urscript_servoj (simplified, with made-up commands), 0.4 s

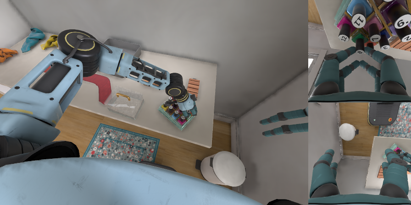R joints 135 96 -115 135 -80 107 131, 315 -367 292, 0 0 -100, 0 100 0, 112, tips 19 -66 131, 19 66 131, -19 66 131, -19 -66 131. L joints 91 13 -117 93 90 -32 -90, 434 -122 101, 8 -50 -86, 98 18 -2, 15, tips 19 16 130, 19 -15 130, -19 -7 128, -19 7 128. Torso joints 769. Base. Camera 120 -13 636, 51 14 -85, 23 -97 -2
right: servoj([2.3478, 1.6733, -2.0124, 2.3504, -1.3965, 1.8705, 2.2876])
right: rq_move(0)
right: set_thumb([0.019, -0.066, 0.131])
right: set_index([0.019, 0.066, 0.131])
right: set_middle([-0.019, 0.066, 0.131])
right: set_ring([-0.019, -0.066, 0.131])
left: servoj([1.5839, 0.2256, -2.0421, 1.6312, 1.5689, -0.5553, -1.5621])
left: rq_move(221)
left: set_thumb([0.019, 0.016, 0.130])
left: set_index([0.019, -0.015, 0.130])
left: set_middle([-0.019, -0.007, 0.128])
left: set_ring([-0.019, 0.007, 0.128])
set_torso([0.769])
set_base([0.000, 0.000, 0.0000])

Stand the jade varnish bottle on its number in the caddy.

right: servoj([2.3478, 1.6737, -2.0124, 2.3512, -1.3961, 1.8706, 2.2883])
left: servoj([1.5728, 0.2088, -2.0651, 1.6247, 1.5135, -0.5327, -1.4956])
left: rq_move(255)
left: set_thumb([0.019, 0.008, 0.127])
left: set_index([0.019, 0.000, 0.125])
left: set_middle([-0.019, -0.003, 0.126])
left: set_ring([-0.019, 0.003, 0.126])
set_base([0.000, 0.000, -0.0003])
